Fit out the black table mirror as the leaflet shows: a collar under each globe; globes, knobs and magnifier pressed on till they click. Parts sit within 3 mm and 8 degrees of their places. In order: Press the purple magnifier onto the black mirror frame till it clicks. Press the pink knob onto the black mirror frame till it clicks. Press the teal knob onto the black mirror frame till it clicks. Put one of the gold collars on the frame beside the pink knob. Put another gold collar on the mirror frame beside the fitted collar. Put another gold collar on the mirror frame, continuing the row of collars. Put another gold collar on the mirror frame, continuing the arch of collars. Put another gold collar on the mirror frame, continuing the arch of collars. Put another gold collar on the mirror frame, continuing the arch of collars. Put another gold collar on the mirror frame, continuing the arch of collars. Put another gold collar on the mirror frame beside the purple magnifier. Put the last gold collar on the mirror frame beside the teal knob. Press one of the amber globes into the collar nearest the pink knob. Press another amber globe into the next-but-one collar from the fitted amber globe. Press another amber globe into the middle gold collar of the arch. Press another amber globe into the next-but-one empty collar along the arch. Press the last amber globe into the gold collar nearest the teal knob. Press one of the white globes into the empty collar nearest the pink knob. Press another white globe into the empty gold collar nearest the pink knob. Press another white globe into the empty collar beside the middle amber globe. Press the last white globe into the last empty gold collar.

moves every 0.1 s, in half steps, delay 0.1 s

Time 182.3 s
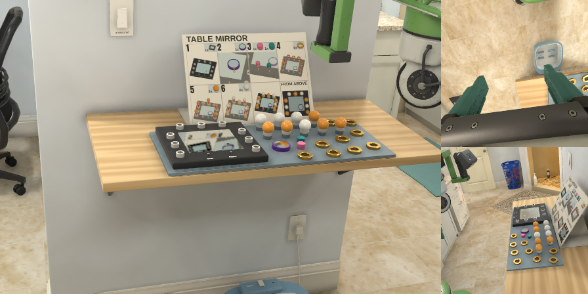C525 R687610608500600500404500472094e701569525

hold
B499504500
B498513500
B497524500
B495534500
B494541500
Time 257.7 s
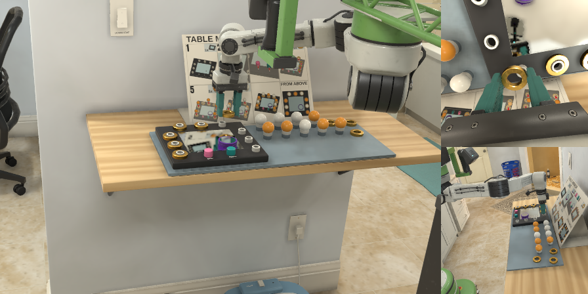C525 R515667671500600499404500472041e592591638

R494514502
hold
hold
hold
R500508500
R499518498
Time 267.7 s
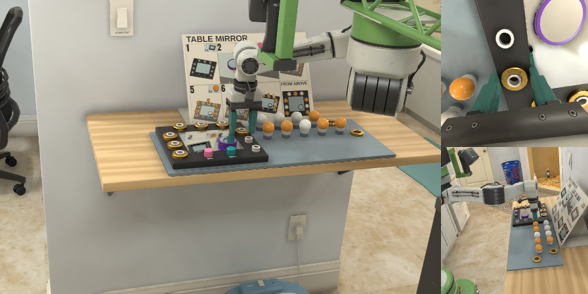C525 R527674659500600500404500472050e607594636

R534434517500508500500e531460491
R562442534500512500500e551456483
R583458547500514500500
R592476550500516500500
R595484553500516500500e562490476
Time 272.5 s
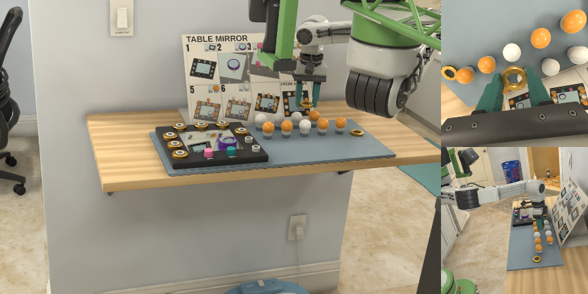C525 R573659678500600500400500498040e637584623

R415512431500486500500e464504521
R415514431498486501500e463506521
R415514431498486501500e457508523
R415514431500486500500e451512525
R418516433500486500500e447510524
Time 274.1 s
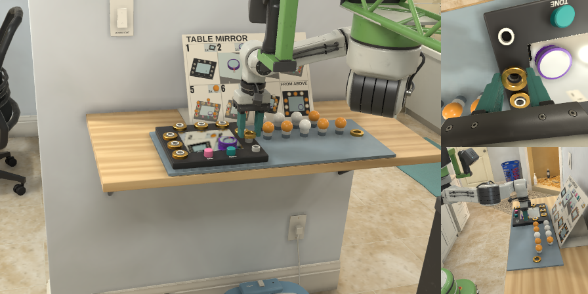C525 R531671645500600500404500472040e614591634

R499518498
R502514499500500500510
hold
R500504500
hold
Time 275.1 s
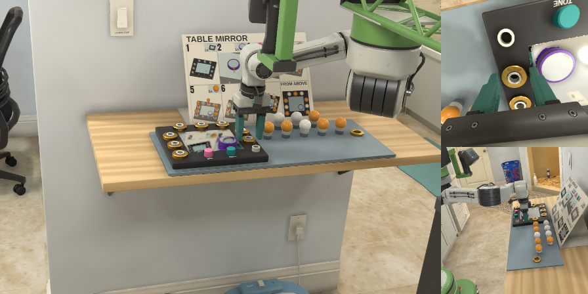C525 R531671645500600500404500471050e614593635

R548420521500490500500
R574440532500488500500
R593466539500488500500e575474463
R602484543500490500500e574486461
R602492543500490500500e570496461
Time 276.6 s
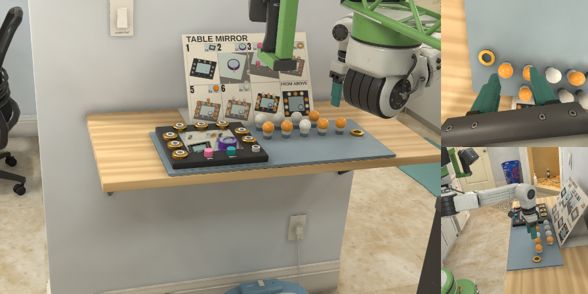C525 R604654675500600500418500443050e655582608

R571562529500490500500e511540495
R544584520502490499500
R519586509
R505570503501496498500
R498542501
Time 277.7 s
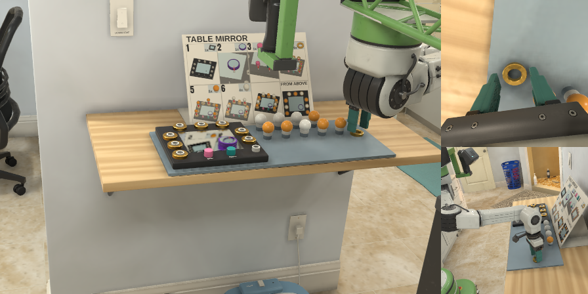C525 R618676681500600500423500437050e657597607

R500514500
R500516500e499502504
R500514500500500500460
R499508498500500500460
R500502500500500500460
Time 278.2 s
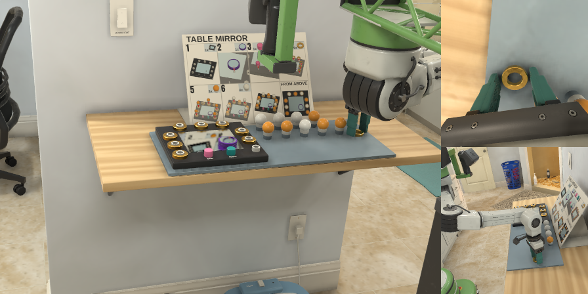C525 R618680681500600500423500437050e657598608

R500502500
R500502500500500500460
hold
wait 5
R500476500
R500446500
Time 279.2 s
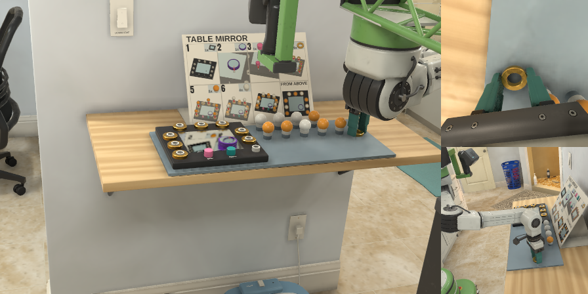C525 R618680681500600500423500437040e657599608

R495416497502502499500
R485406490500506500500e503442491
R461416474500508500500e498440494
R438440460498510501500e495452497
R420472448498512501500
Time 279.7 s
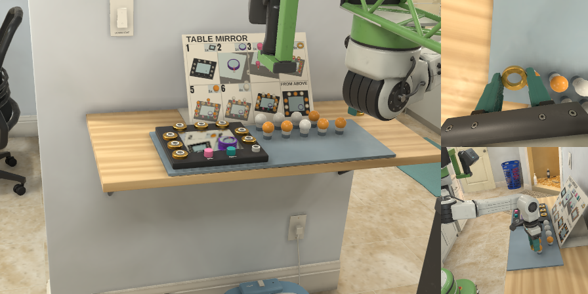C525 R614661679500600501420500439040e658587606

R413496444498512501500
R408510444500510500500
R408514442500510500500e481498520
R410514441500512500500e476494524
R410512441499512502500e472500527
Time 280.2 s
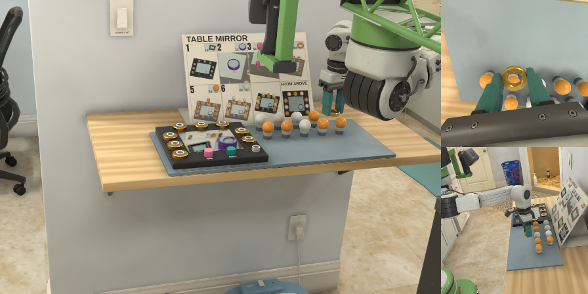C525 R591659664501600500415501448040e654583609

R410514441499510502500e464506534
R410514443500510500500
R408512444500512500500
R408512442500512500500
R410514441498510501500e440508543
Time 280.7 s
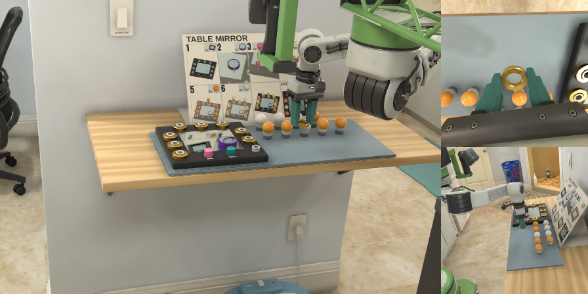C525 R566662649500600500410500457040e644585618

R410514441498510501500
R410514443501512502500
R413516444501512502500
R431520456500510500500
R451522467500510500500
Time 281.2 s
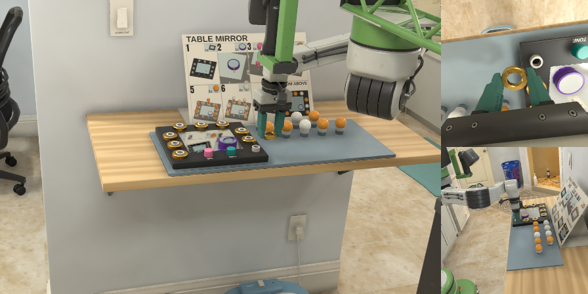C525 R542666634500600500406500467040e626589630

R474518483
R490510495e493504504
R500504500e498494501
Re502498499
R500500500
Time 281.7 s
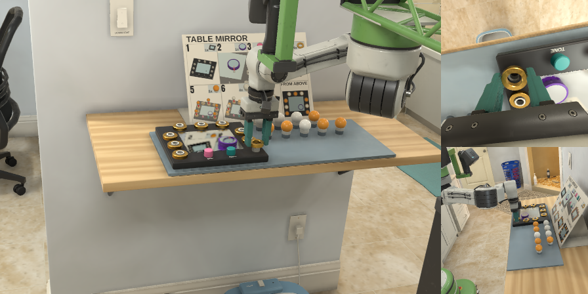C525 R535670630500600500404500472040e619592633

hold
R500500500
R500508500
R500516500
R500518500
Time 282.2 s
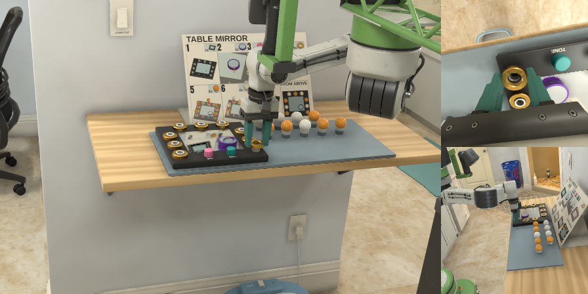C525 R535671630500600500404500471040e619593633

R500514500500500500510
R500508500
R499504498
hold
R500500500
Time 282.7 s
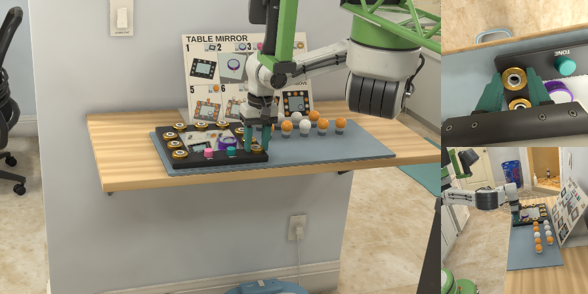C525 R535675630500600500404500471043e619595633

hold
hold
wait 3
R502476499
R504452507500500500494
R511444536e512458492
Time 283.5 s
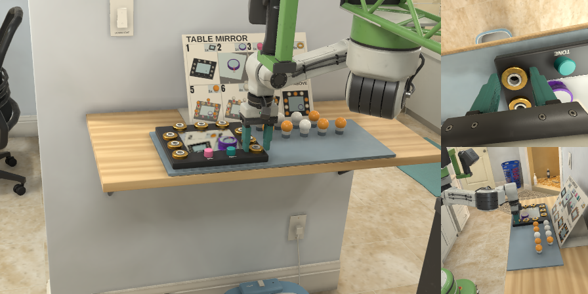C525 R535673630500600500404500471050e619594633

R519450565e522462489
R527468586e524478489
R530486595e519494492
R531498599e509500495
R530504595
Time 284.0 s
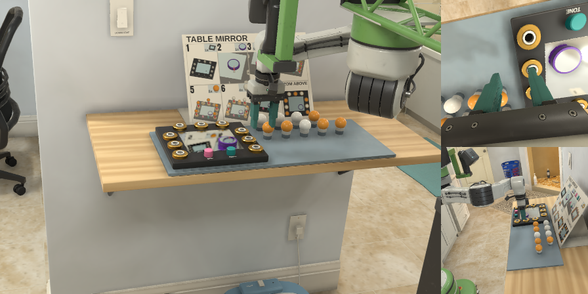C525 R541663647500600500404500471044e624587631

R525512576
R516514554
R508514529
R503510510
hold
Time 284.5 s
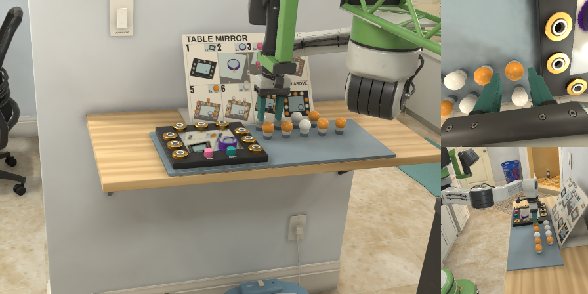C525 R547666665500600500404500471044e624590631

hold
hold
R500518500
R500538500
R499542498e497522503
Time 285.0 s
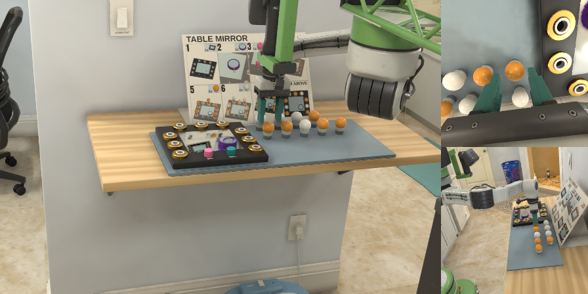C525 R547667665500600500404500471044e624591631

R499532498500500500460e499514504
R500520500500500500460e498508501
R500510500500502500460
hold
R500494500500500500460
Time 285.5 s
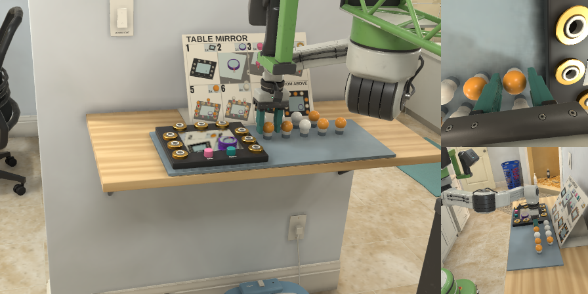C525 R547676665500600500404500472040e623596631

R500500500
hold
hold
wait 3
R500486500
R500468500
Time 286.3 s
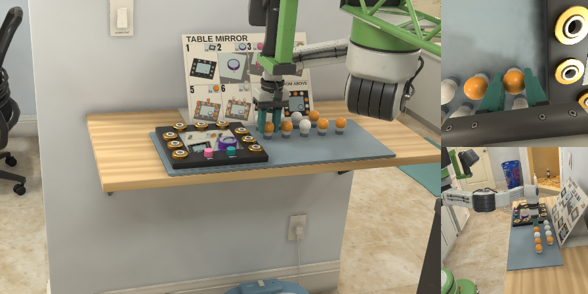C525 R547675665500600500404500472033e623595631

R499444496
R491428492
R465436473e480460504
R437458450e462470511
R423478437e446480516
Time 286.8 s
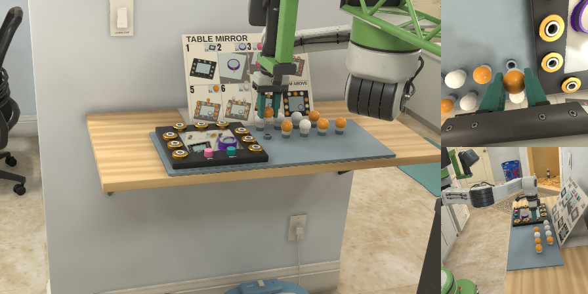C525 R543661662500600500404500472033e622588631

R421490436
R420496434
R420498434
R420498434e427496513
R421498436e422494511
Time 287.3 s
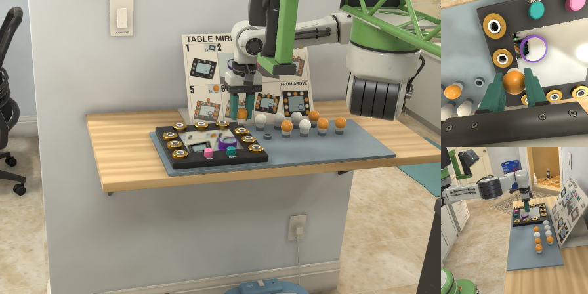C525 R522658645500600500404500472033e607586636

R421498436e423500508
R421500436e420504505
R418500435e417504502
R420502434e412506497
R421510436e415512494
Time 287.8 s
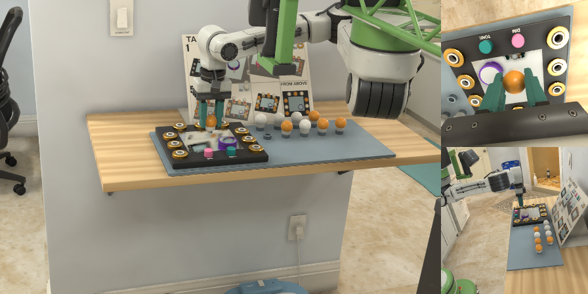C525 R501658628500600500404500472033e585585637

R426518440e416516489
R445526454
R467532472
R486526487
R495514497
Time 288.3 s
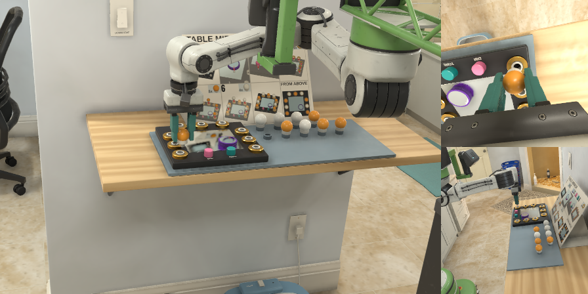C525 R484664615500600500404500472033e566590635

R500504500
hold
hold
R502508501
R502516501
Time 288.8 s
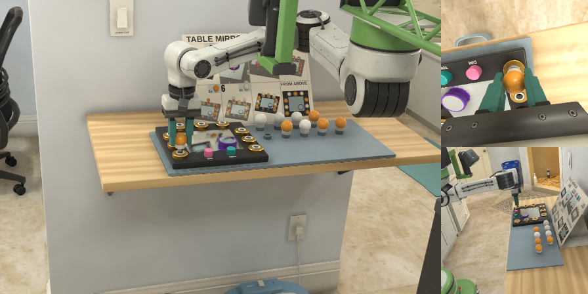C525 R484666614500600500404500472033e565591635

R500520500
R500520500
R500518500
R500520500
R502522499
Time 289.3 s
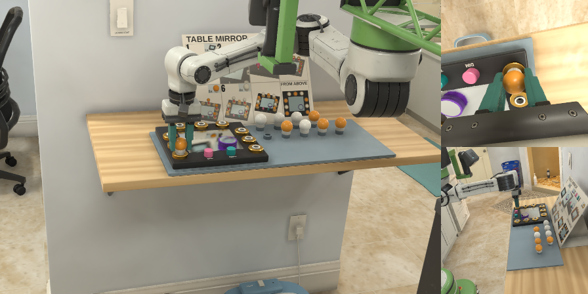C525 R484670614500600500404500472033e565594636

hold
hold
R502508499e500498500
R502498499e498490499
R500496500
hold
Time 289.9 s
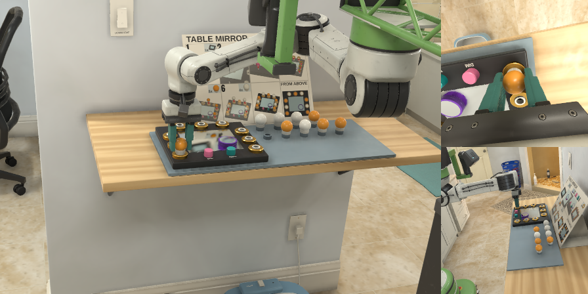C525 R484670614500600500404500472033e565593636

hold
R500496500500500500511
hold
hold
hold
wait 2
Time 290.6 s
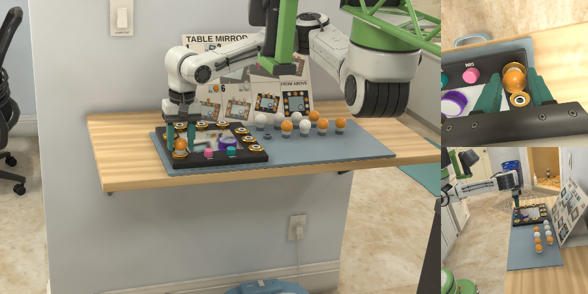C525 R484669615500600500404500472044e565593636

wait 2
R501476498
R502448499
R508422506
R519414513e525448499
R542426529e549452502
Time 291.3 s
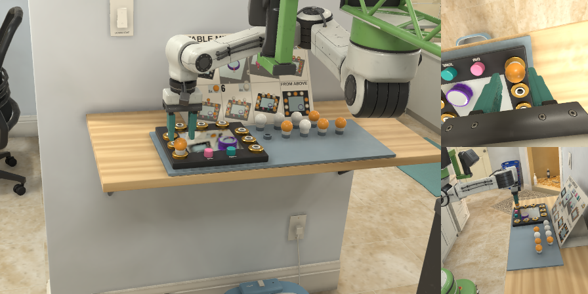C525 R484660615500600500404500472044e567588635

R566450545e573466506
R579478556e588484507
R584496559e589496505
R585510561e590508503
R584518559e583510498
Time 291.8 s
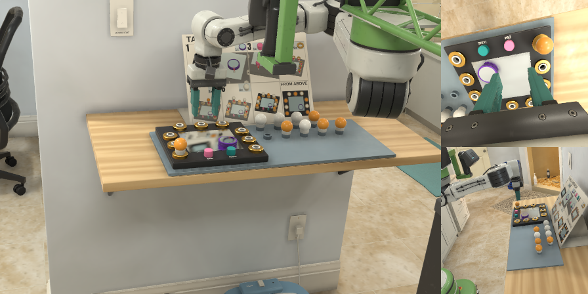C525 R501648627499600500404499472044e586580637

R584520559
R584520559
R585520561
R582520559e575510484
R582520559e570508482
